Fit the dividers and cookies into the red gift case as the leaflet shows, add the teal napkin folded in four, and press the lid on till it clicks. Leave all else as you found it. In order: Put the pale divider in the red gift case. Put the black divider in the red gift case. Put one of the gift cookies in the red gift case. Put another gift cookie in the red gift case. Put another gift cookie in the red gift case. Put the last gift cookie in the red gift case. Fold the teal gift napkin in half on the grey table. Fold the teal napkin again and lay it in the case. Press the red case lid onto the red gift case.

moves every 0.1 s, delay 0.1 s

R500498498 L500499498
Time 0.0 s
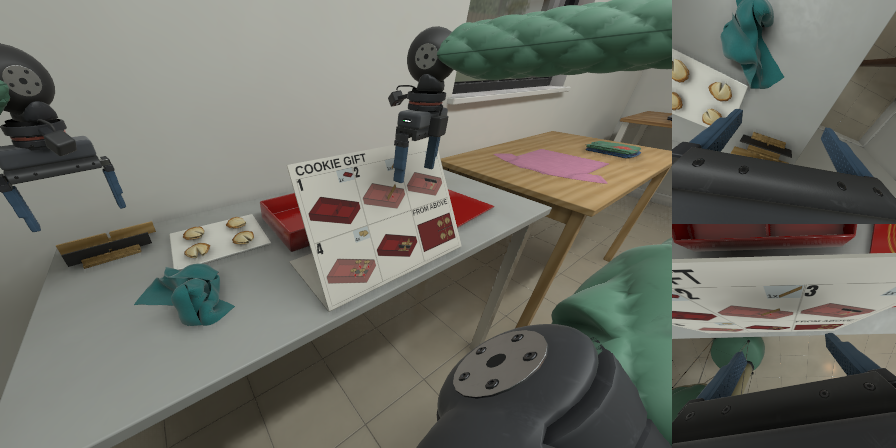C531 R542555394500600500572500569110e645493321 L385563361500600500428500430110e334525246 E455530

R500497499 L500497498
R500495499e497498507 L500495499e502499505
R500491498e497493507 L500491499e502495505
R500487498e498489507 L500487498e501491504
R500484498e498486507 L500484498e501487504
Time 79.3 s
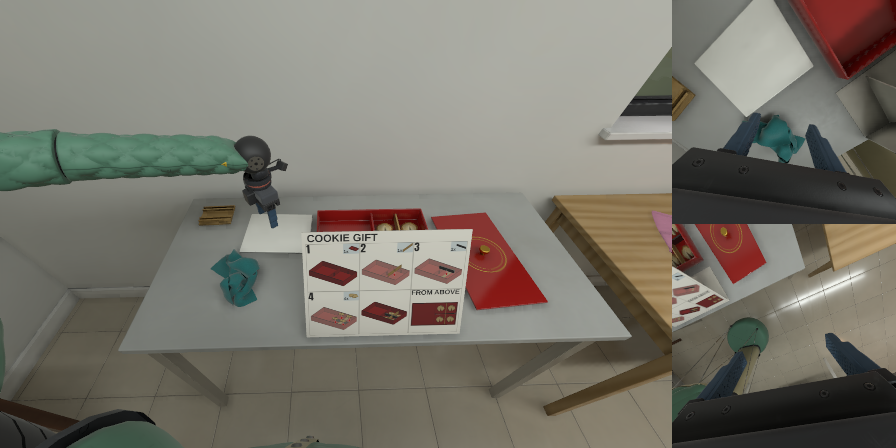C546 R658550295500600500599500485110e662488168 L446647396500600501562501421064e339560335 E509546

L480496499
L494498500500500499500
hold
L500499499
hold
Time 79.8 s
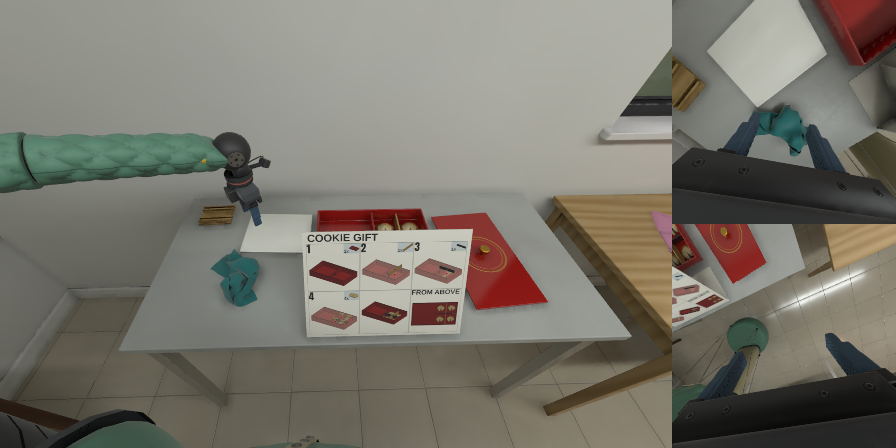C546 R658550295500600500599500485110e662488168 L437645396501600500562500421064e334560329 E509546

hold
B499501500
B495506501
B490513504
L497499498500500500500 B484521506
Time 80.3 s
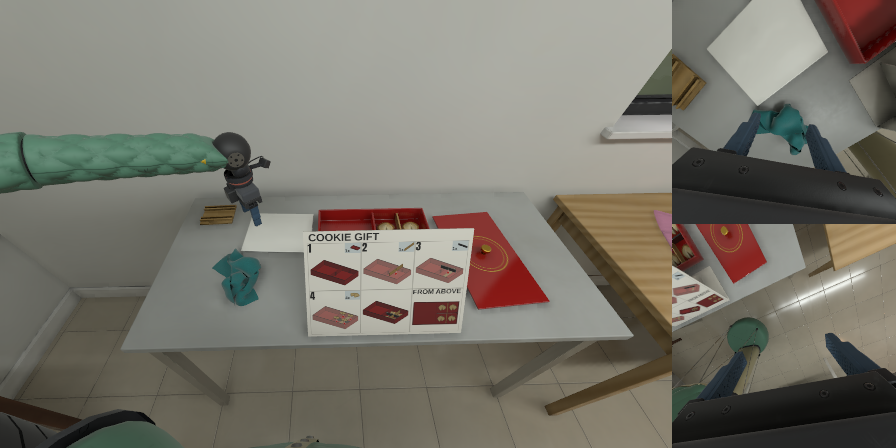C546 R658550295499600500599501485110e661487167 L436645396500600500562500421064e333560329 E509546

B479528507
B474534509
B470539511
B467544512
B463548514
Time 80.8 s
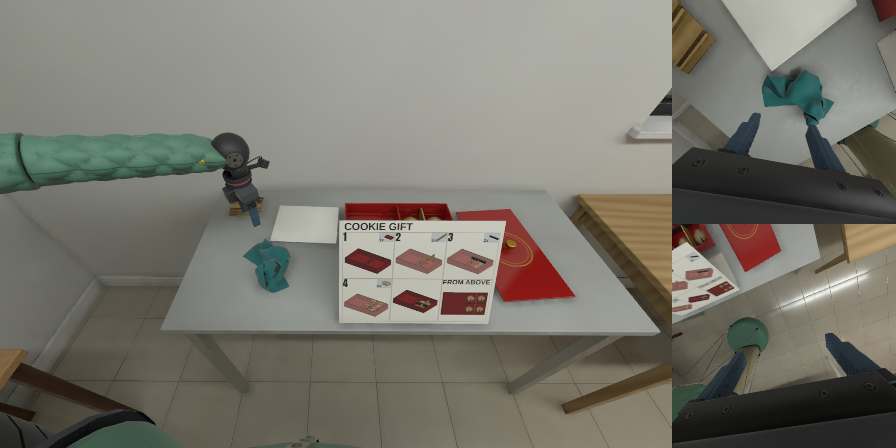C546 R657549294500600500599500485110e661487167 L436645396500600500562500421064e333560328 E509546

B460551515
B459553515
B456557516
B457556516
B457556516
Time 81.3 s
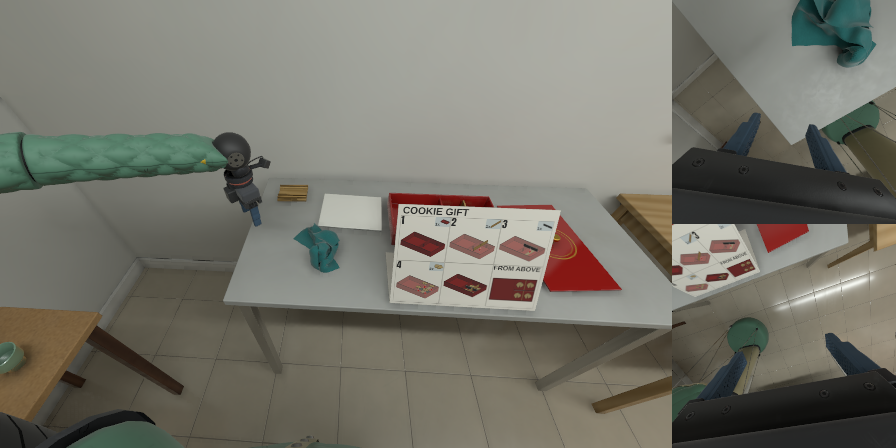C546 R658549294500600500599500485110e665487168 L437645396500600500562500421064e338560331 E509546

B458554515
L501499500 B460552515
B462549514
B465545513
B470539511
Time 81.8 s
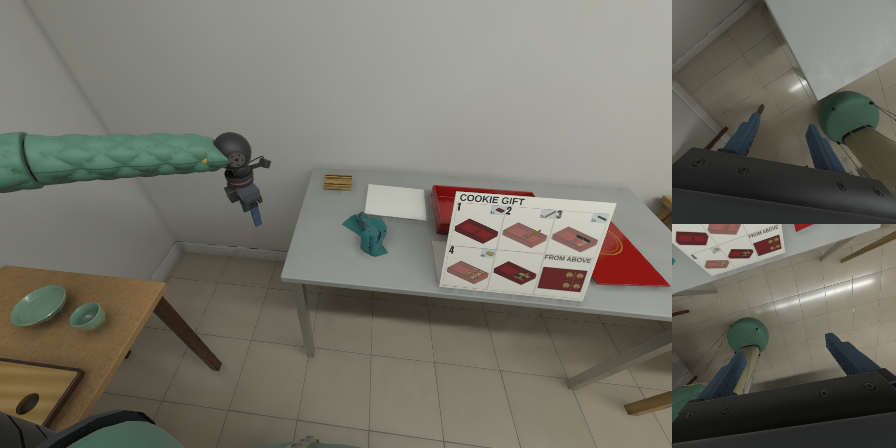C546 R658549295500600500599500485110e665488169 L437646396500600500562500421064e338560331 E509546

B475534510
B478529508
B484521506
B489514504
B494507502
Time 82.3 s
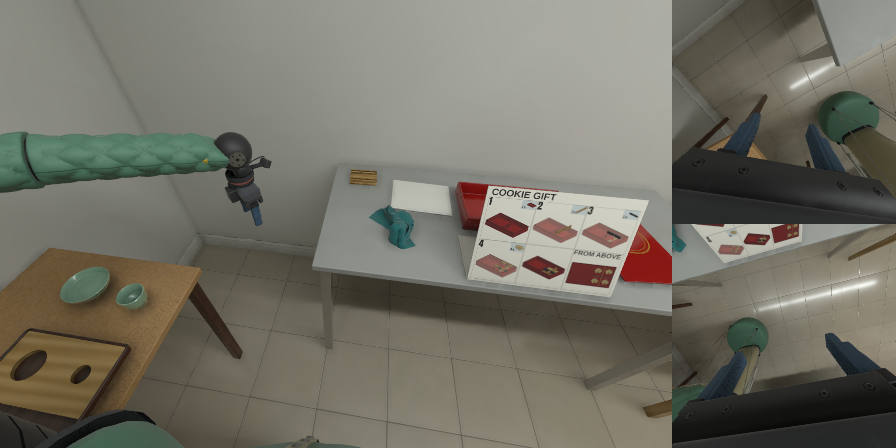C546 R659549295500600500599500485110e664488169 L438646397501600500562500421064e336560330 E509546

hold
hold
hold
hold
hold
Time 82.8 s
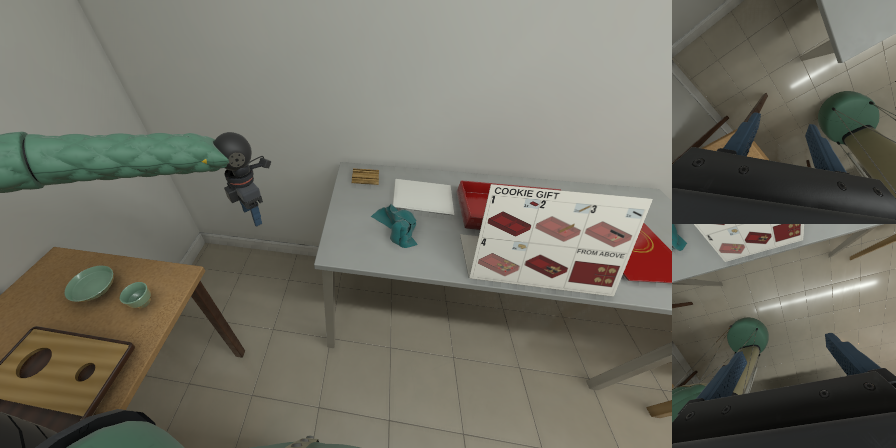C546 R658550295500600500599500485110e662487168 L437645396500600500562500421064e334560329 E509546

hold
hold
hold
hold
hold
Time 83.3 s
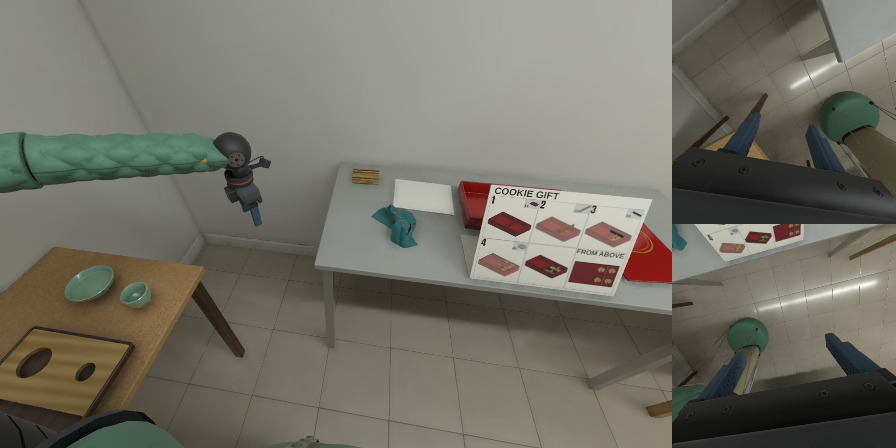C546 R658549295500600500599500485110e662488168 L437645396500600500562500421064e334560329 E509546

hold
R499500498
R500502498501501501500e508508506
R501504499501502502500e511513506
R503506501501502502500e512515507
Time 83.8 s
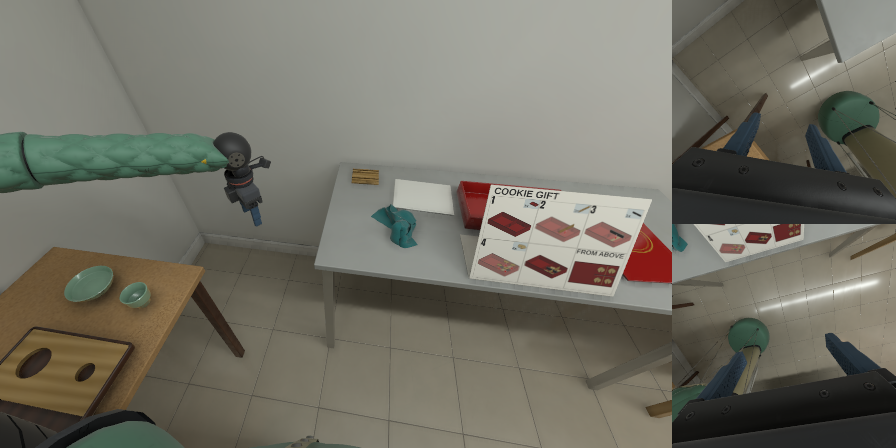C546 R658551295499600500599501484110e663489167 L437645396500600500562500421064e334560329 E509546

R503508501501502502500e513517507
R503510502501502503500e515521507
R502512503501502504500e517524508
R502514504501502504500e518527509
R501514505501503504500e519530511
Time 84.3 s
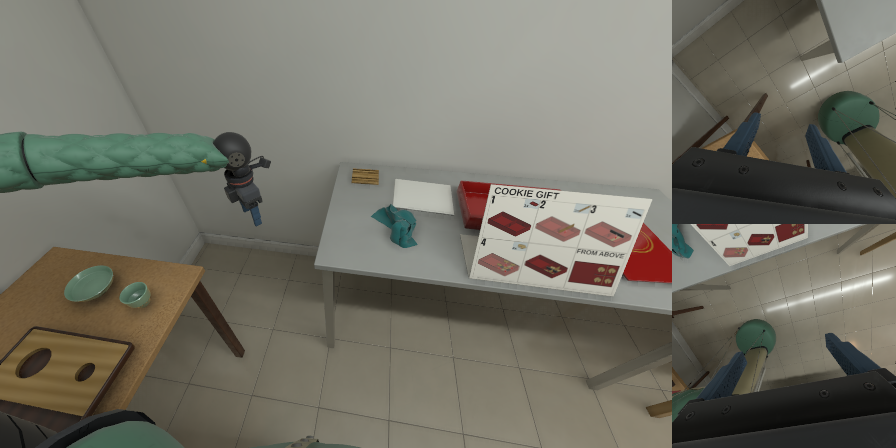C546 R660557297493600502598508480110e668499168 L437645396500600500562500421064e334560329 E509546

R500516507501503504500e520532513
R499517509501502504500e520534515
R498518511501502504500e520536518
R496520514501502505500e521540521
R494520517501502505500e521540524
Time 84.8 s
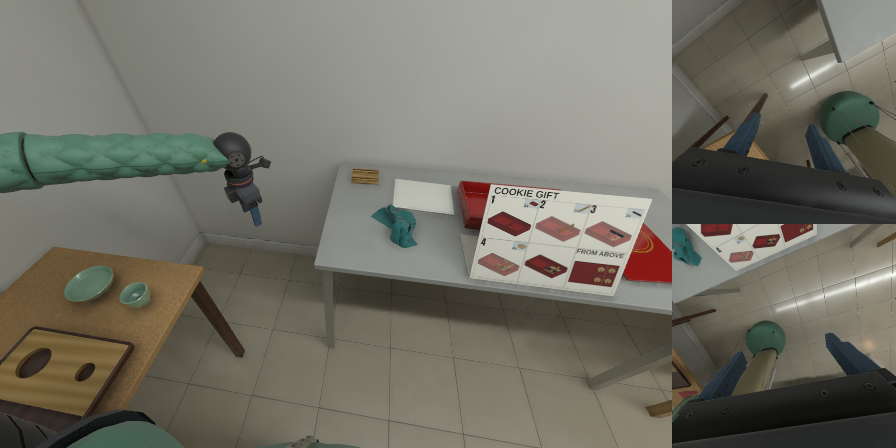C546 R660567302485599505596516476110e677515172 L437645396500600500562500421064e334560329 E509546

R492520518500502504500e520540527
R489520520500501504500e519540531
R486520523500500504500e518540535
R483518526500500504500e516536540
R481516527500500503500e514534542
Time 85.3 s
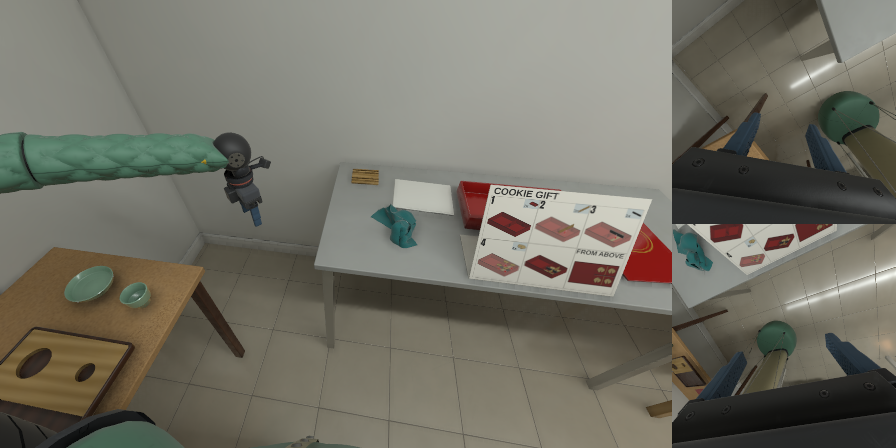C546 R655579315476597505593525474110e687538187 L437645396500600500562500421064e334560329 E509546

R479515529499499502500e514534544
R476514530499499502500e512531549
R474512532499499501500
R473509531499498500500
R470507531e505521554
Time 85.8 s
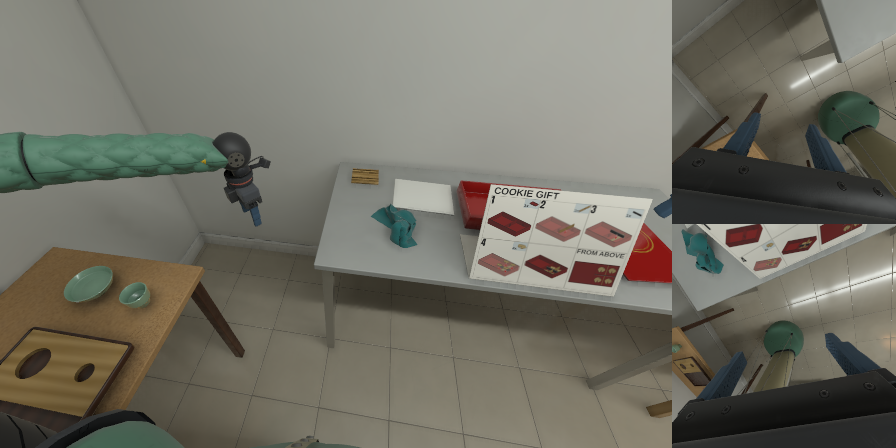C546 R644587330473596503593527475110e692549205 L437645396500600500562500421064e334560328 E509546

R470505530499498499500
R469503530499498498500
R469501529500498497500e498504553 Le504502505
R468499528500497497500e497494552
R465497529500497496500e494491558 L499498498
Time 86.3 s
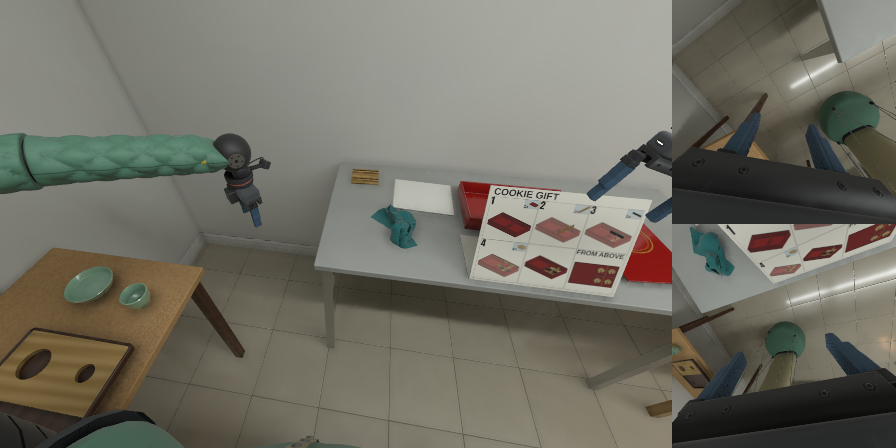C546 R629590346475597500594524478110e693558232 L437646395500600500562500421064e334560328 E509546

R461495532499497495500e492492564
R463492531500497494500e490490561
R469494524500498494500e490493550
R473494519500499495500e489492543 Le504500505
R475493516501499495500e489489539
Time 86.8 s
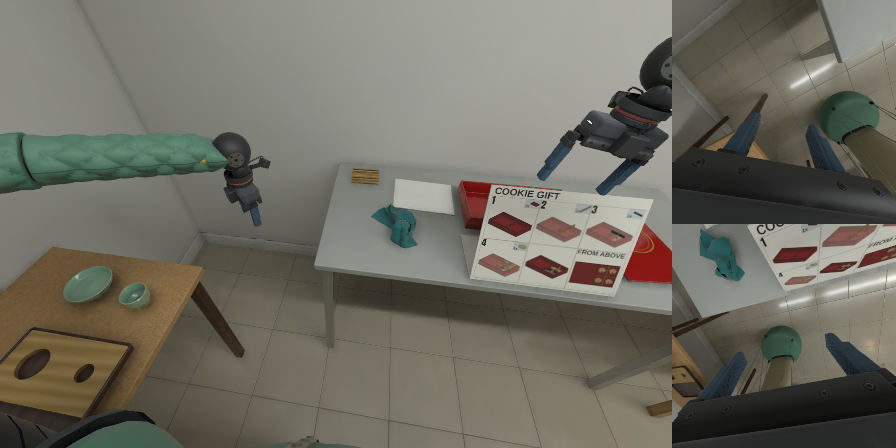C546 R613588360484599498597515482110e690554253 L437646395500600500562500421064e334560327 E509546

R478493514501499495500e489488535
R479492513501498495500e487488536
R481493512501499495500e487488533
R483493511501499495500e488488529
R486494509501499496500e489489525
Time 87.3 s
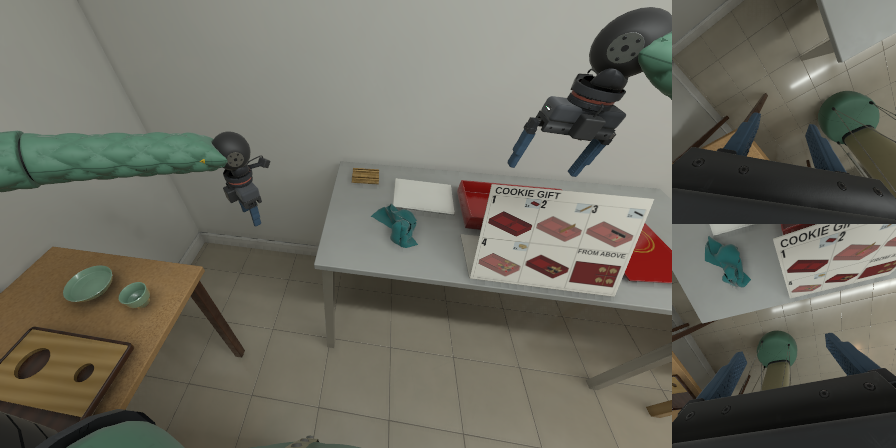C546 R602585368494600499598506484110e685547269 L437645395500600500562500421064e334559327 E509546

R488494507501500497500e489492523
R491495505501500497500e491494519
R493496503e492495516
R495497502500500498500
R497498500
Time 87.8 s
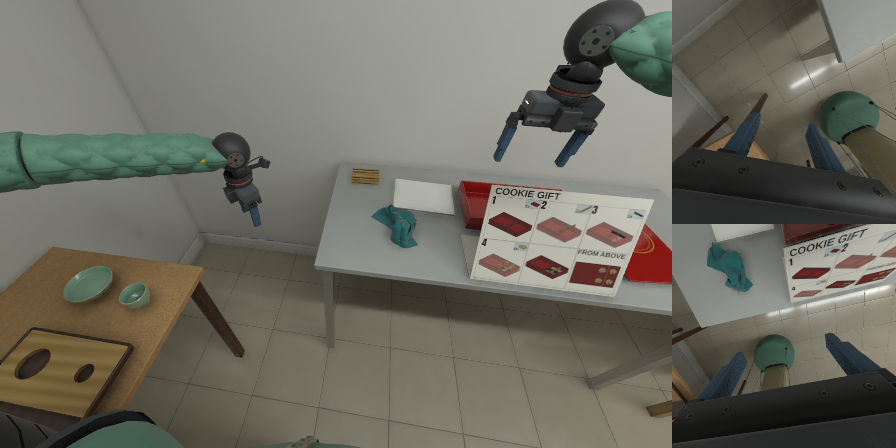C546 R597583372499600500599501484110e681542277 L437645395500600500562500421064e334559327 E509546

hold
R500498499
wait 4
R500498498
R500498497
R500498497
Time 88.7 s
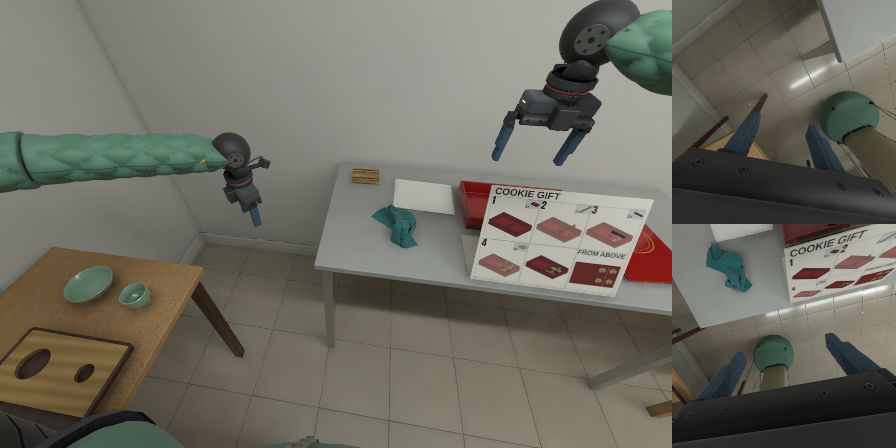C546 R596583372500600500599500484110e680541278 L437645395500600500562500421064e334559327 E509546

hold
hold
L518501508500511500497
L536503517500522500495
L545504521500528500500
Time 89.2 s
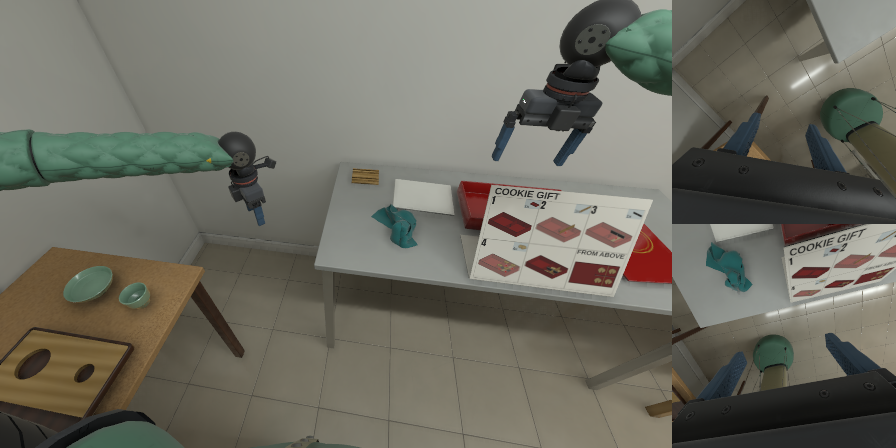C546 R596582372500600500599500484110e681541279 L442646398500600500553500415061e337559330 E509546

L547504522501529500497
L548504522501530500500
L549504521501530500500
L548504521501530500500e549505536
L547503522500530499495e551505534
